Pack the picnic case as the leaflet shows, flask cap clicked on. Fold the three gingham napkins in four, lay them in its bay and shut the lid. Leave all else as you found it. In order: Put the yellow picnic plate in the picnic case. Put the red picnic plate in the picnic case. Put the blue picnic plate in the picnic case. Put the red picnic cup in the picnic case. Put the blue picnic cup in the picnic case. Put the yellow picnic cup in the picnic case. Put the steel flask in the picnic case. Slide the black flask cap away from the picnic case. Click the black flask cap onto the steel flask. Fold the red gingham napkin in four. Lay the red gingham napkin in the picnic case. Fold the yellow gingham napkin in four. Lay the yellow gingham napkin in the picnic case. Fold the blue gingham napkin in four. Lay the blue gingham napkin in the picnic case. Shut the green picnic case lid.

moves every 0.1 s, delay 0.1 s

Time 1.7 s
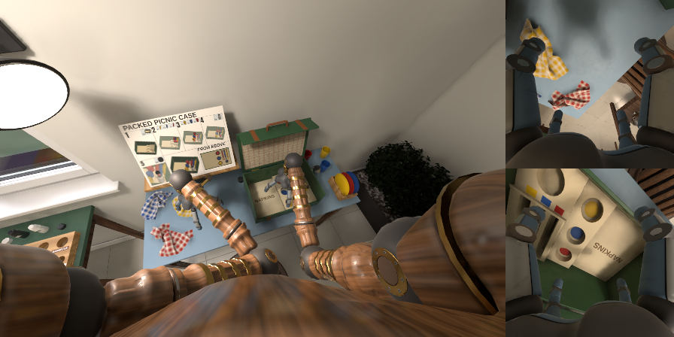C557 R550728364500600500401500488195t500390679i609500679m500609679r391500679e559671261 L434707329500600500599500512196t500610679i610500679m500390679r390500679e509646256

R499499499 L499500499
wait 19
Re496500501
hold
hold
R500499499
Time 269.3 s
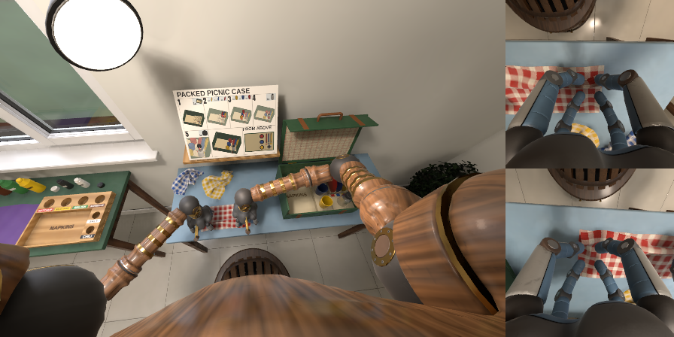C557 R493733321500600500419500558036t500472679i528500679m500528679r473500679e591629335 L435738315500600500437500423034t500527679i527500679m500473679r473500679e380653228

R501493504500486500500e494484515 L499488500500502500500t500501500i501500500m500499500r499500500
R501495504500484500500 L499488501500502500500
R501495504500483500500 L498488502500502500500e495497504
R501495504500483500500 L498488502500502500500
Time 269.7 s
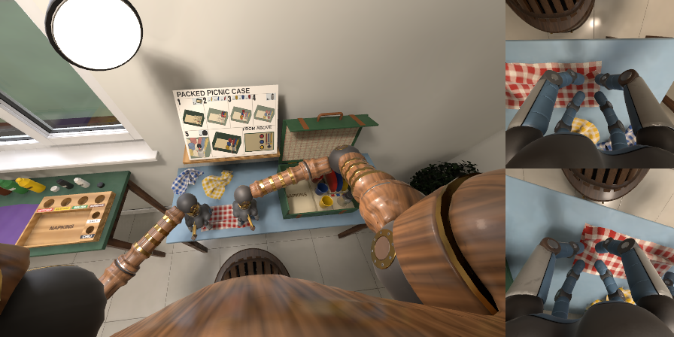C557 R493730323500600500409500542036t500472679i528500679m500528679r473500679e589622340 L435733316500600500435500424035t500527679i528500679m500472679r472500679e379652228

R501496504500484500500 L498489502500503500500
R501496504500484500500 L498490502500503500500
R501495504500484500500 L497489503500503500500
R501495504500484500500 L496490504500504500500
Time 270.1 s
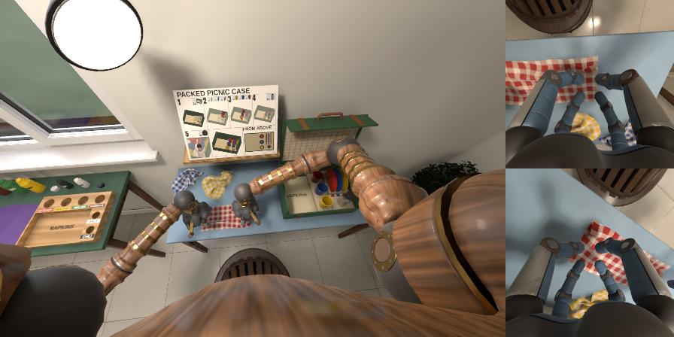C557 R493729325500600500401500514036t500472679i528500679m500528679r473500679e586616345 L433728317500600500432500427036t500528679i528500679m500472679r472500679e377651230

R501496504500484500500 L496491504500504500500
R501496504500484500500e492483511 L496490505501504500500
R501498502500484500500e492484510 L496490505500505501500
R501499502500484500500 L496491504500505501500
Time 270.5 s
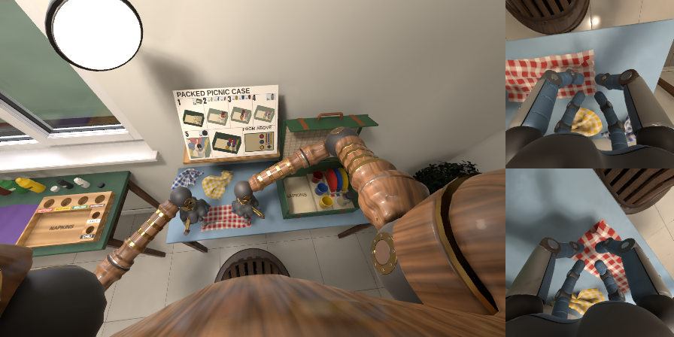C557 R494727327500600500401500489036t500472679i528500679m500528679r473500679e583609350 L431724319500600500427500432036t500528679i528500679m500472679r472500679e375650231

R500500502500484500500 L496491504500504500500
R500501501500484500500 L496490505500504500500
R501502500500484500500 L496490505500505500500
R500501500500484501500 L496491505500505500500
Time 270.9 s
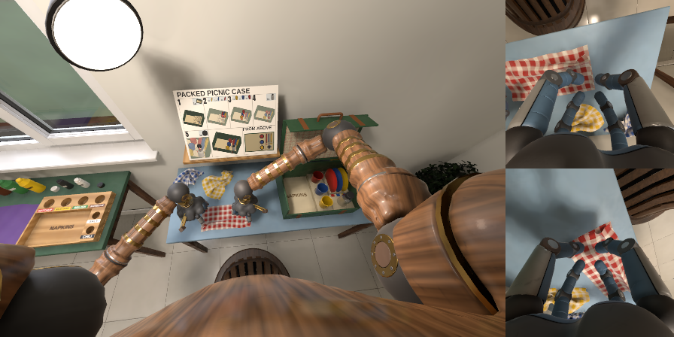C557 R493728328501600500405501467036t500472679i528500679m500528679r473500679e579605353 L429720322500600500423500436036t500528679i528500679m500472679r472500679e373648234

R500501501500484500500 L496491505501505500500
R500501501500484500500e488488507 L497491504500505500500e493495508
R500501501500484500500 L496491504500504500500e493495509
R500501500500486500500 L496492504500504500500
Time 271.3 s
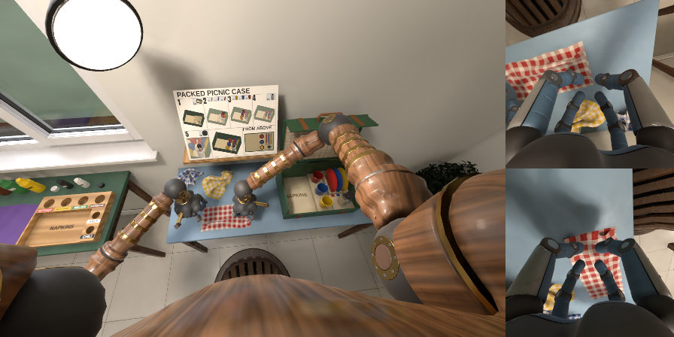C557 R493728329500600500418500442036t500472679i528500679m500528679r473500679e575600356 L427716324500600500418500443036t500528679i528500679m500472679r472500679e371646236

R501501500500488500500 L497492503500504500500
R501501500500490500500 L498493503
R501500500500492500500 L499495502500502500500
R501500500500494500500 L499496501500502500500
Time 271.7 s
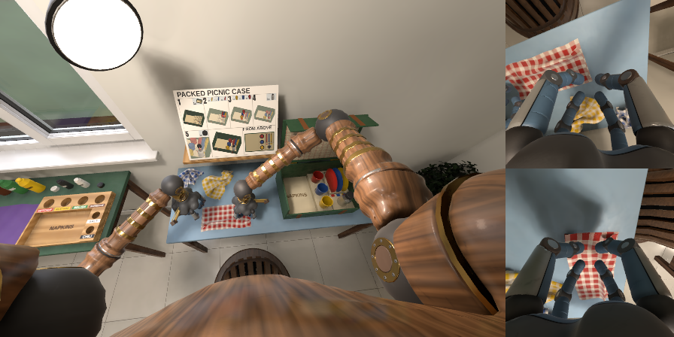C557 R493729329500600500430500429036t500472679i528500679m500528679r473500679e571597357 L425713326500600500415500447036t500528679i528500679m500472679r472500679e369645238

R501500500500495500500 L499497501
L500498500501501501500
R501499499
L501499499500500500500
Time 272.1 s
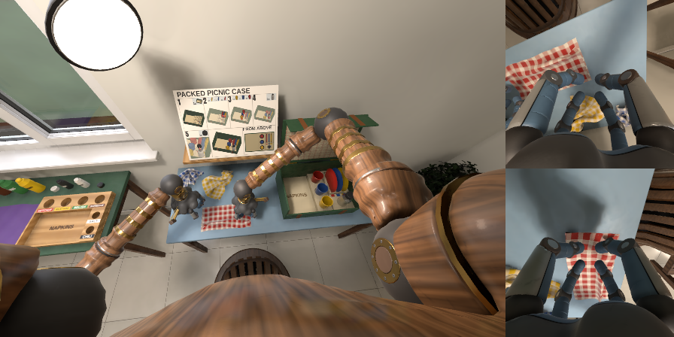C557 R493729329501600500434500424036t500472679i528500679m500528679r473500679e570595358 L425712327500600500414500449036t500528679i528500679m500472679r472500679e368644239

hold
hold
R500503499
R500508499500499501500
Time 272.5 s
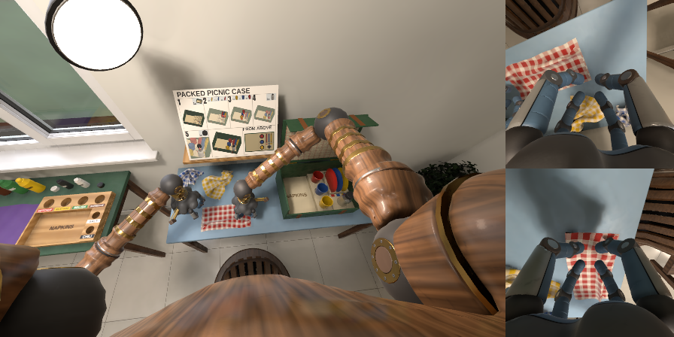C557 R493729329501600500434500425036t500472679i528500679m500528679r473500679e570595358 L425712327500600500414500449036t500528679i528500679m500472679r472500679e368644239

R500513498e503515494
R501517498500499500500e507523490
R501518498500498500500e503522491
R500517498
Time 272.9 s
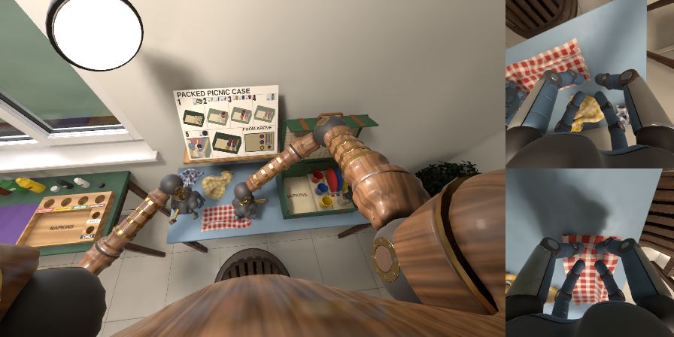C557 R493735329500600500435500424036t500472679i528500679m500528679r473500679e571602355 L425713327500600500414500449036t500528679i528500679m500472679r472500679e368644239

R499513498
R499509499501499500500
R500505499
hold
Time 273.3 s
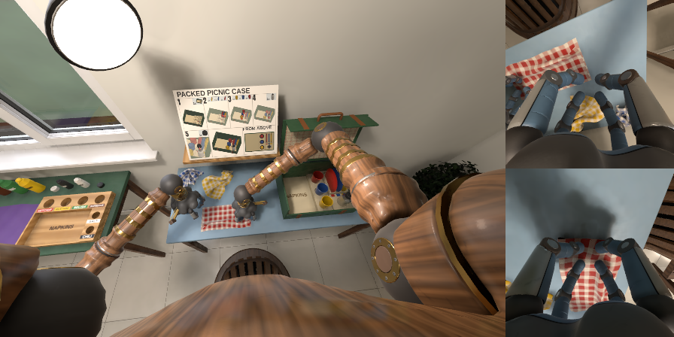C557 R492741329500600500437500422036t500472679i528500679m500528679r473500679e570606353 L425712327500600500414500449036t500528679i528500679m500472679r472500679e368644239

hold
hold
hold
R501501499
hold
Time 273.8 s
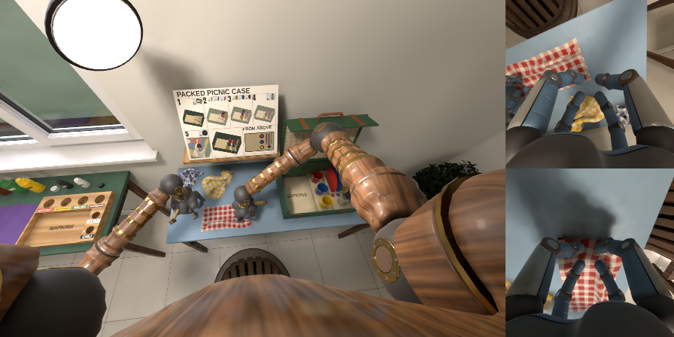C557 R492741329500600500437500422036t500472679i528500679m500528679r473500679e570607353 L425712327500600500414500449036t500528679i528500679m500472679r472500679e368644239

R501502499
hold
R501502499
Rt500502499i497500499m500497499r503500499
Rt500508497i489500495m500489495r512500495
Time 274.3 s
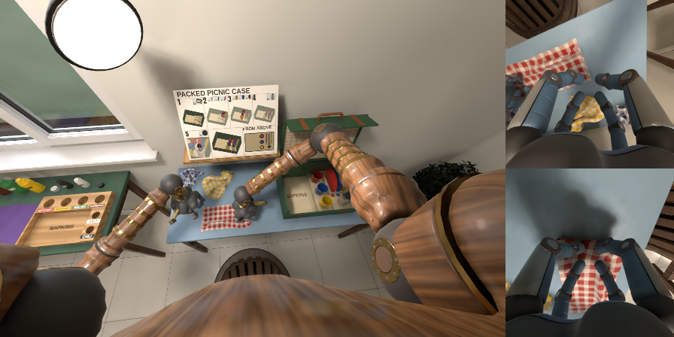C557 R492742329500600500437500422036t500472679i528500678m500528679r473500679e570607353 L425712327500600500414500449036t500528679i528500679m500472679r472500679e368644239

R502501499t500513493i481500490m500481490r520500489
Rt500513493i481500490m500480489r520500489
R501500500t500507497i490500495m500489495r511500495
R501501499t500501501i498501500m501497500r502500500
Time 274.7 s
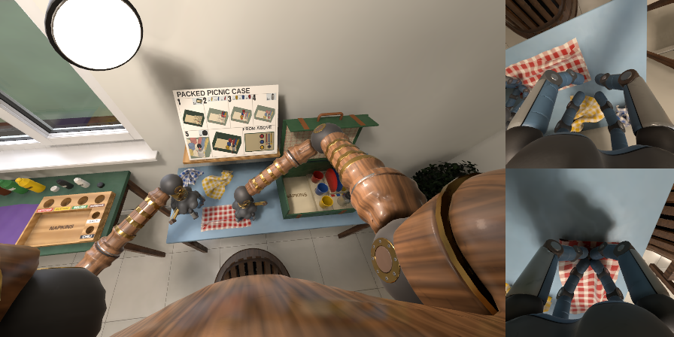C557 R492743328500600500437500422009t500484673i512499671m499512671r490500670e570608353 L425712327500600500414500449036t500528679i528500679m500472679r472500679e368644239

Rt500500501i499501501m501500501r499500502
R501500499t500498502i501501502m500502502r497500503
R501501500t500497503i503501503m500504503r495501504
Rt500496502i505500503m500505503r494501503
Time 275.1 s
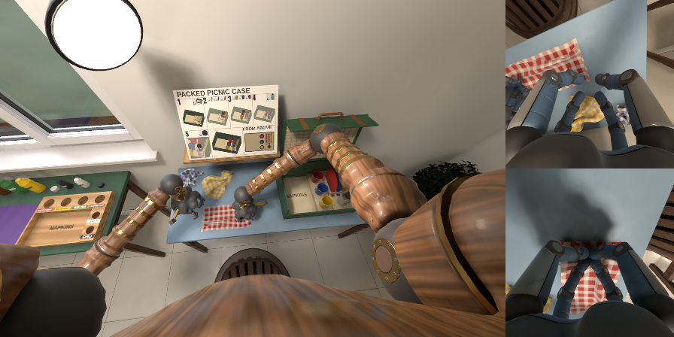C557 R492743329500600500437500422010t500484674i513500673m500513673r489499672e570608353 L425712327500600500414500449036t500528679i528500679m500472679r472500679e368644239

R501502499t500496503i505500503m500505503r495501503
Rt500496503i504500503r496500503
Rt500495504i505500503m500504503r496500503
R501502500t500495503r496500502
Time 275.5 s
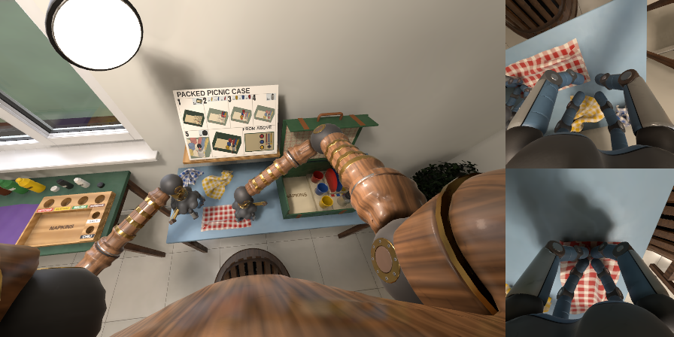C557 R492743329500600500437501422014t500484675i516500675m500517675r485500675e570608353 L425712327500600500414500449036t500528679i528500679m500472679r472500679e368644239

Ri505500502r495500502
Rt500494503i505500502m500504502r494500502
R501502499i505500503m500504503r494500503
Rt500494504i505500504m499505503r494500504
Rt500495503i505500503m500504502r496500502
R502502500t500503499i494500497m500493497r507500497
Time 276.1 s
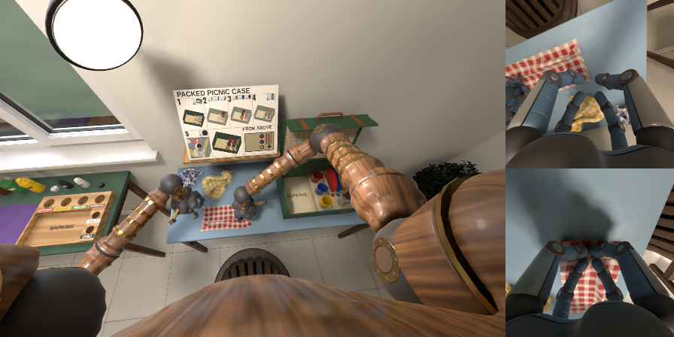C557 R492743329500600500437501422017t500482677i518500677m500518677r482500677e570608353 L425712327500600500414500449036t500528679i528500679m500472679r472500679e368644239

R502502500t500511494i484501491m500482490r517500490
Rt500513493i481500488m500479487r520500488
Rt500516490i477500484m500476483r522500484
Rt500514491m501477484r518501487
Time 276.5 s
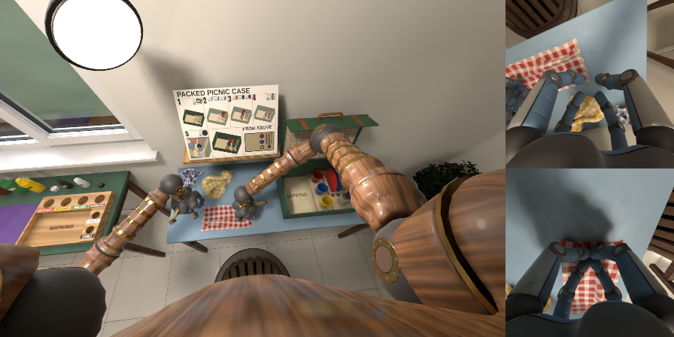C557 R492743329500600500437500422006t500487675i513499674m499512674r491500672e570608353 L425712327500600500414500449036t500528679i528500679m500472679r472500679e368644239

R501501499i479501486m501478485r517501488
Rt500513492
hold
Rr517501489
R501501499m501479486
R501502499t500512492r516501489
Rt500519487i471500478m501470477r525501481
Rt500520486i469500476m501468475r527501479
R501501499t500521485i469501475r527501478
Rm501468474
Rr528501478
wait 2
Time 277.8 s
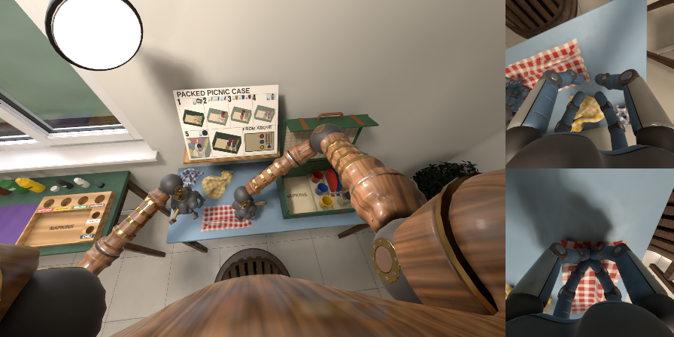C557 R492743329500600500437500422003t500488674i512499674m499511674r492499672e570608353 L425712327500600500414500449036t500528679i528500679m500472679r472500679e368644239

R501502499
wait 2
R501499499
R501496499
R500492499
R499488499
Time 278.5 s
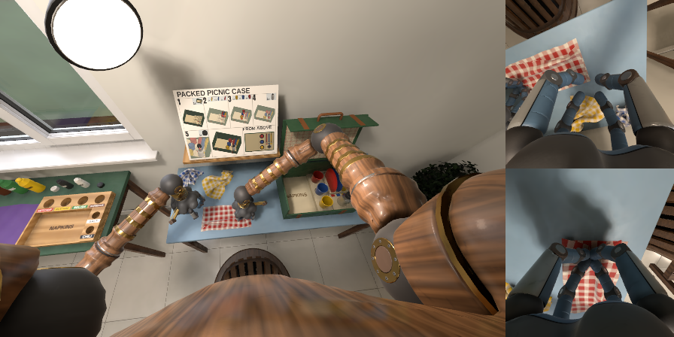C557 R492742329500600500437500422003t500489674i512499674m499511674r492499672e570608353 L425712327500600500414500449036t500528679i528500679m500472679r472500679e368644239

R498485499
R497482498
R497481499
R497482499
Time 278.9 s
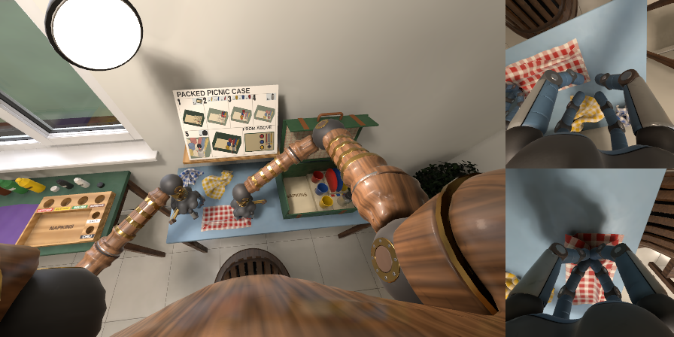C557 R491735328500600500437500422003t500489674i512499674m499511674r492499672e571604354 L425712327500600500414500449036t500528679i528500679m500472679r472500679e368644239

R496482498
R495482499e496488505
R496485499
R497488498
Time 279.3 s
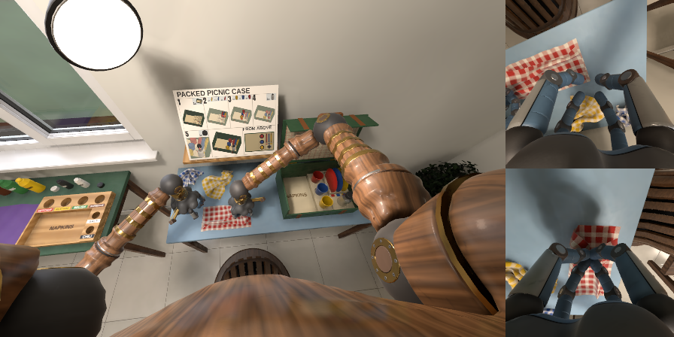C557 R488727328500600501437501422003t500489674i512499674m499511674r492499672e570600356 L425712327500600500414500449036t500528679i528500679m500472679r472500679e368644239

R498490499
R499493500
R500497499
R500499499
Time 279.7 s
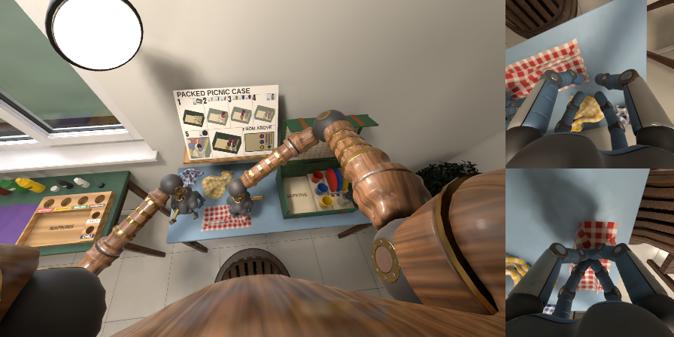C557 R487724328500600500437500422003t500489674i512499674m499511674r492499672e570597357 L425712327500600500414500449036t500528679i528500679m500472679r472500679e368644239

hold
hold
hold
R503503499
R504508499
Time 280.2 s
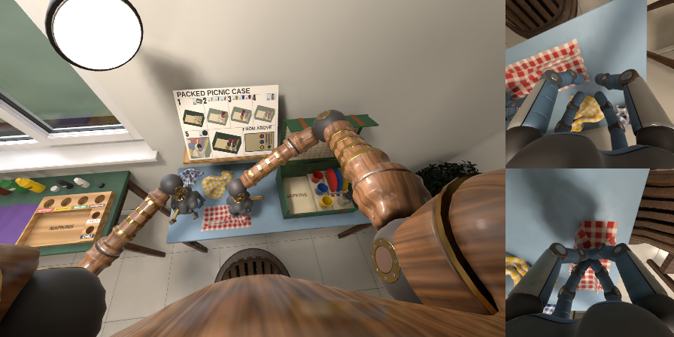C557 R487724328500600500437500422003t500489674i512499674m499511674r492499672e569597357 L425712327500600500414500449036t500528679i528500679m500472679r472500679e368644239

R505512499
R505515499
R505517499
R505518499
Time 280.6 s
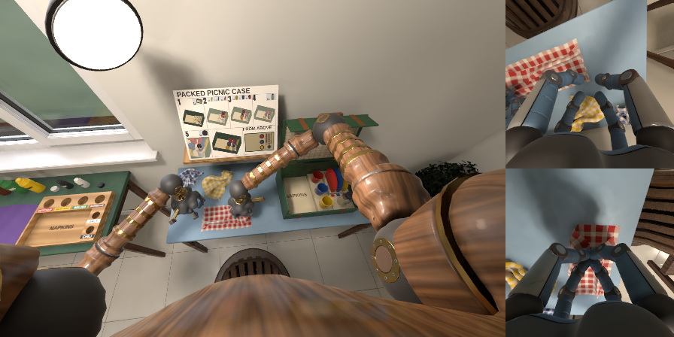C557 R488728328500600500437500422003t500489674i512499674m499511674r492499672e570600356 L425712327500600500414500449036t500528679i528500679m500472679r472500679e368644239

R504517499
R503516499e497507497
R502513499
R502510499
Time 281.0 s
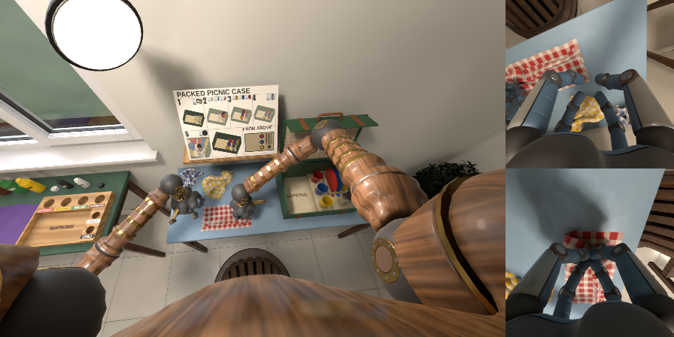C557 R490737328500600500437500422003t500489674i512499674m499511674r492499672e569605354 L425712327500600500414500449036t500528679i528500679m500472679r472500679e368644239

hold
hold
hold
hold
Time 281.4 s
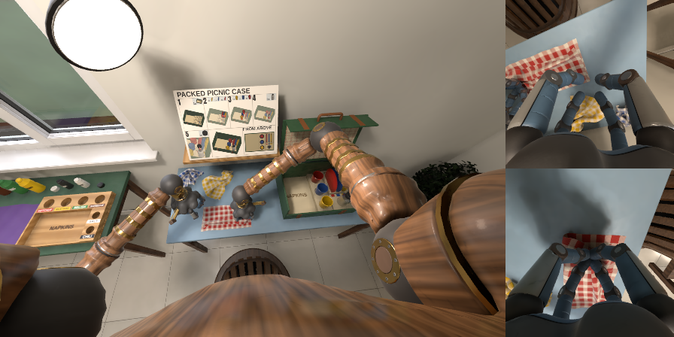C557 R490740328500600500437500422003t500489674i512499674m499511674r492499672e569607353 L425712327500600500414500449036t500528679i528500679m500472679r472500679e368644239

Rt500518487i472501478m501472478r524501481
Rt500506495i487501491m501487491r509501494
Rt500492503i506501502m501506502r490501504
Rt500487505i513501505m501514505r483501507
Rt500486505i514501506m502515506r482501508
Rt500493502i510500504m501510503r489500504
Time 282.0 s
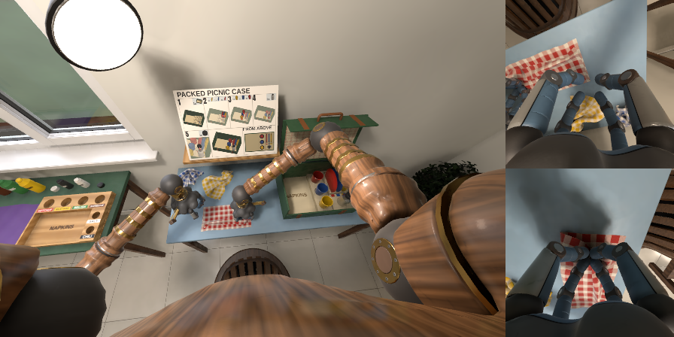C557 R490740328500600500437500422015t500482677i516500675m499516676r485500675e569607353 L425712327500600500414500449036t500528679i528500679m500472679r472500679e368644239

Ri503500501m500503501r497500501
Rt500501500
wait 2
R502499500t500494500i506500500m500506500r494500500
R503497500t500492500i508500500m500508500r492500500
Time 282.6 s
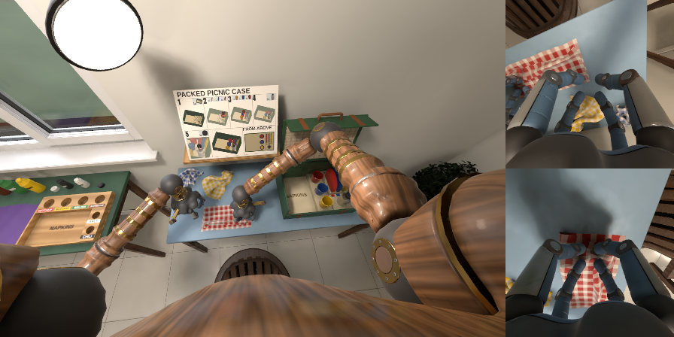C557 R490740328500600500437500422030t500475679i525500679m500525679r475500679e569607353 L425712327500600500414500449036t500528679i528500679m500472679r472500679e368644239

R503495499i507500500
R504495499
R504495500
R503496500
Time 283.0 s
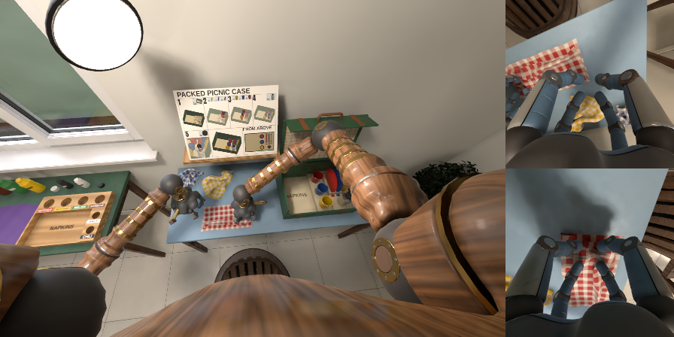C557 R491738328500600500437500422045t500467679i532500679m500532679r468500679e570606354 L425712327500600500414500449036t500528679i528500679m500472679r472500679e368644239

hold
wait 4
R502500499
R504502499
R505504499
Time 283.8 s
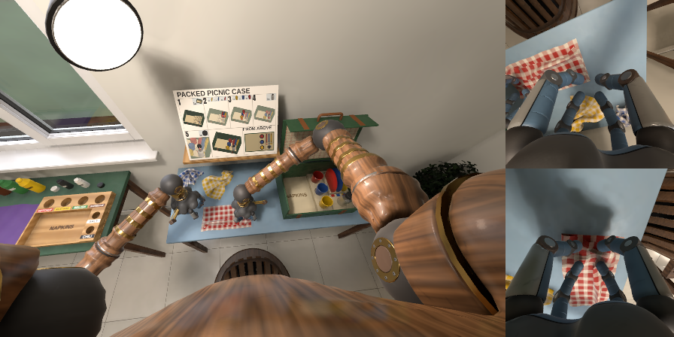C557 R492738328500600500437500422046t500467679i533500679m500533679r467500679e571605354 L425712327500600500414500449036t500528679i528500679m500472679r472500679e368644239

R506505499
R505506499
R504506499
R503505499
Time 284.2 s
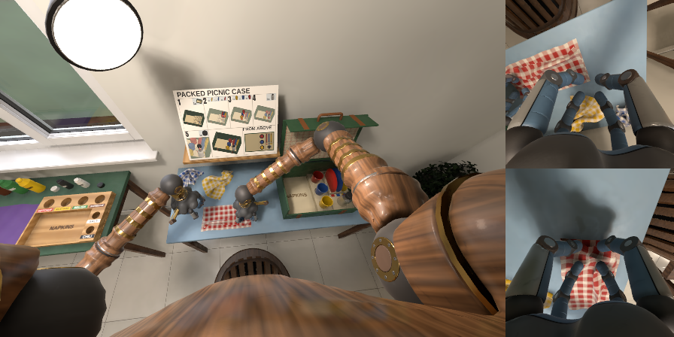C557 R494740328500600500437500422046t500467679i533500679m500533679r467500679e572606353 L425712327500600500414500449036t500528679i528500679m500472679r472500679e368644239

R501504499
hold
hold
hold
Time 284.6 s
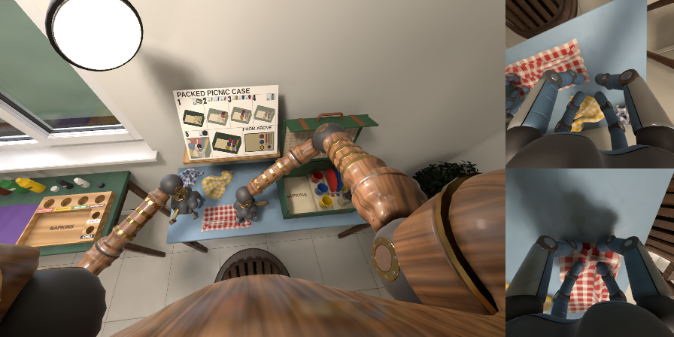C557 R494742328500600500437500422046t500467679i533500679m500533679r467500679e572607353 L425712327500600500414500449036t500528679i528500679m500472679r472500679e368644239

R501500499
R501502499
R501503499
R501503499
R502503499
hold
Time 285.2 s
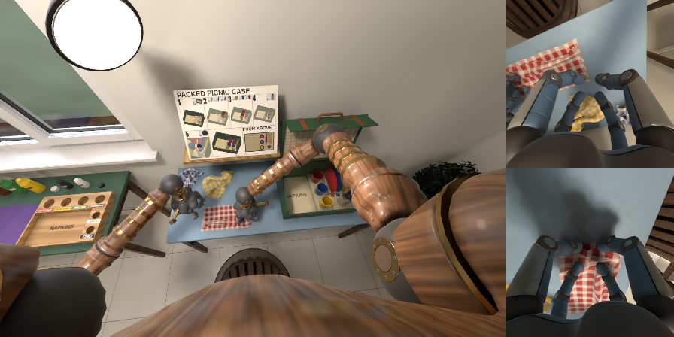C557 R494743328500600500437500422046t500467679i533500679m500533679r468500679e572608353 L425712327500600500414500449036t500528679i528500679m500472679r472500679e368644239

R501503499t500502499i497500499m500497499r503500499
Rt500509496i488500495m500488495r512500495
Rt500514494i480500491m500480491r520500491
Rt500514493i479500489m500479489r521500489
Rt500508496i487500494m500487494r512500494
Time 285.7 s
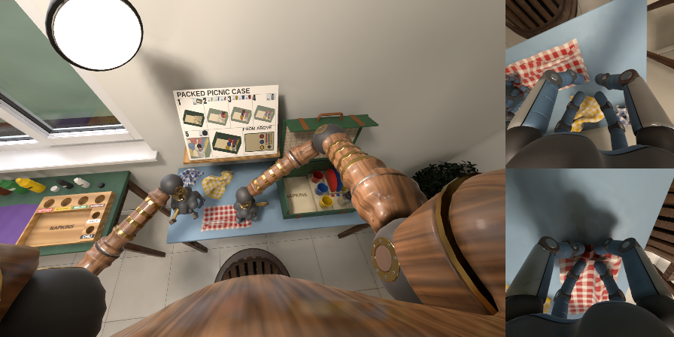C557 R494743328500600500437500422026t500476675i522500674m500522674r478500674e572608352 L425712327500600500414500449036t500528679i528500679m500472679r472500679e368644239

R501501500t500501501i499500501m500499501r501500501
R501502500t500496503i505501504m501505504r494500505
R501503499t500496504i507501505m501507505r492500506
R501503499t500495504i507500505m500507505r492500505
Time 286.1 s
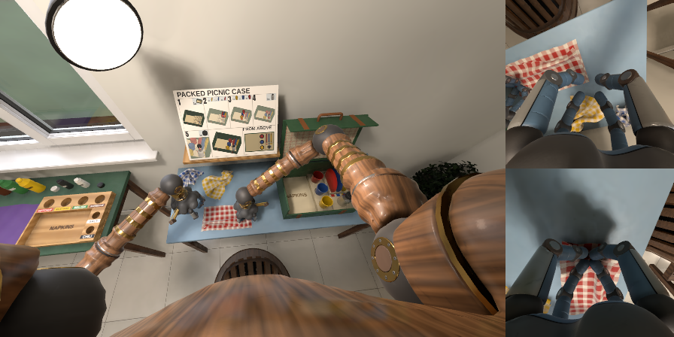C557 R494744328500600500437500422012t500482673i513499671m499514671r487500670e571609352 L425712327500600500414500449036t500528679i528500679m500472679r472500679e368644239

Rt500493505i507500504m500506504r493500504
Rm500506503
R501504499t500492504i507500503m500507503r493500503
R500503499t500493504i506500503m500505503r495500503
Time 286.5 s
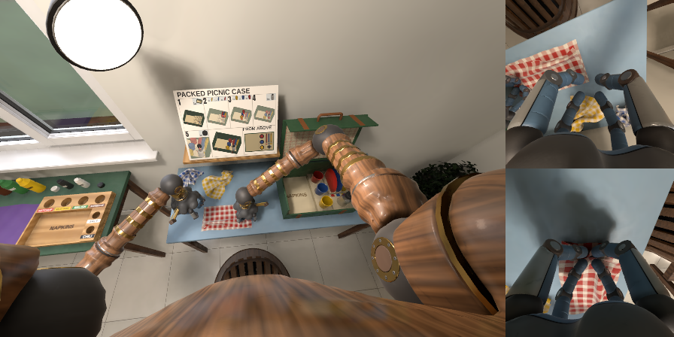C557 R494744328500600501437501422018t500481674i519499675m500519675r481500675e571609352 L424713327500600500414500449036t500528679i528500679m500472679r472500679e368644239

Rt500497502i501501501m500500501r500500501
R501503500t500501500i494501498m500494498r506500498
R501503500t500503499i491501496m500491496r508501496
Rt500508496i485500491m500484491r515500491
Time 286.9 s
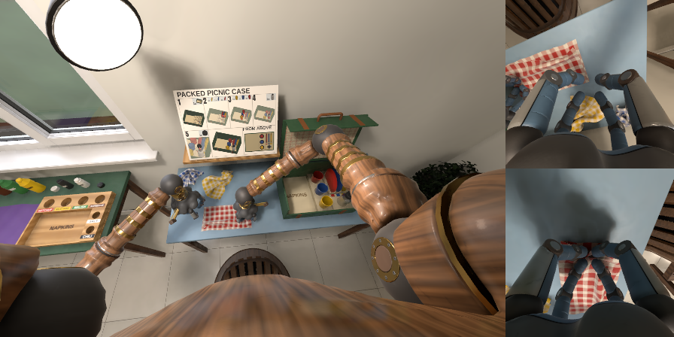C557 R493744328500600501437501422016t500481674i517500674m500517675r483500675e571609352 L425712327500600500414500449036t500528679i528500679m500472679r472500679e368644239

R500501498t500510495i483500490m500483490r517500490
R500501498t500517490i476501483m501475482r524500483
R500502499t500519488i475502482m501473480r526500481
R500502499r525500482
Rt500517489i477502484m501475482r523500483
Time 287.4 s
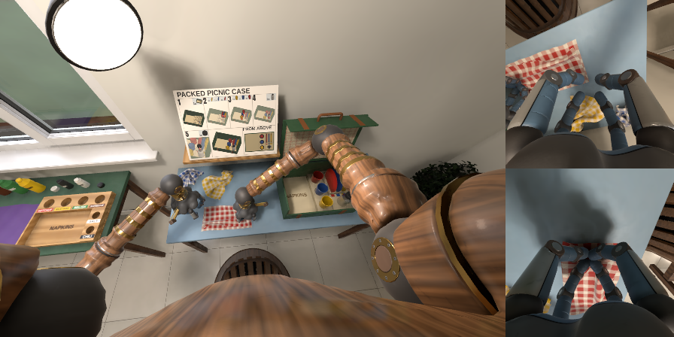C557 R493744328501600501437501422008t500484674i511498671m499512672r489501671e571609352 L425712327500600500414500449036t500528679i528500679m500472679r472500679e368644239

Rt500519487i475502481m501473479r526499481
R500503498t500520487i474502481m501472479
R499503498r526499480
R499502498
Ri474502480r527499480
Rm501471478
R499502499
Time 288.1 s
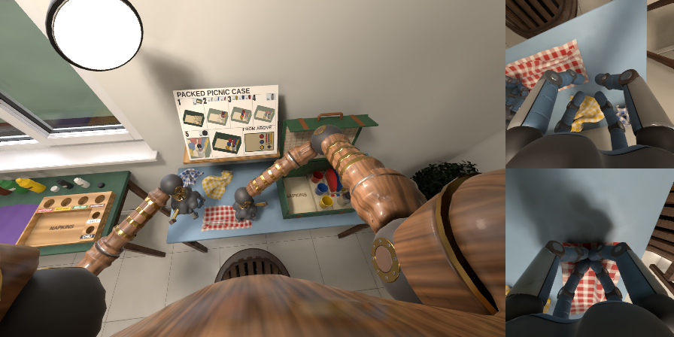C557 R493744328501600501437501422008t500485674i511498671m499512672r489501671e570609352 L424712327500600500414500449036t500528679i528500679m500472679r472500679e368644239

hold
R499503498
hold
hold
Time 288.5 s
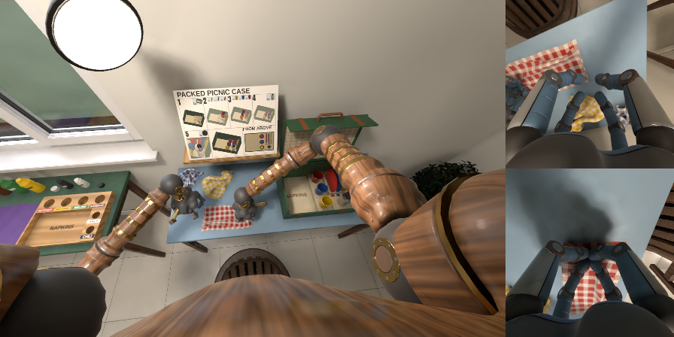C557 R492744328501600501437501422008t500485674i511498671m499512672r489501672e570609352 L424712327500600500414500449036t500528679i528500679m500472679r472500679e368644239

hold
R500500498
R499496498
R499492499
R499489499i474504481
R499485499t500520486
